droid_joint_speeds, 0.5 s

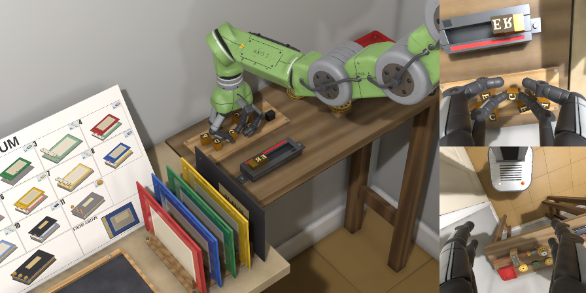R joints -42 -47 94 68 114 154 66, 318 13 241, 0 0 -100, 0 100 0, 126, tips 18 -74 147, 18 74 147, -18 74 147, -18 -74 147. L joints 28 28 18 37 32 -105 -76, 525 443 35, -7 -1 -100, -15 99 0, 26, tips 18 21 130, 18 -21 130, -18 -16 148, -18 17 148. Torso joints 813. Base. Camera -685 804 1210, 70 -19 -69, -30 -95 -5

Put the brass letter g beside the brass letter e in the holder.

[0.00, 0.00, 0.00, 0.01, 0.00, 0.00, 0.00, 0.00, 0.000, 0.000, 0.000, 0.000, 0.000, 0.000, 0.000, 0.000, 0.000, 0.000, 0.000, 0.000, 0.00, -0.04, 0.07, 0.03, 0.04, -0.08, 0.04, 0.79, 0.000, 0.000, 0.000, 0.000, 0.000, 0.000, 0.000, 0.001, -0.003, 0.000, -0.006, -0.003, 0.000, 0.000, 0.000, 0.000]
